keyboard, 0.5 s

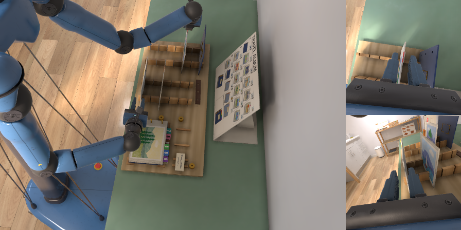R -141 1260 934, 7 18 98, 99 11 -9, 24. L 77 1198 1341, -4 83 55, 99 12 -9, 24. Base. Camera 1399, 0 82 57, 100 0 0

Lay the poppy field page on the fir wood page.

R> d4 f8 w38
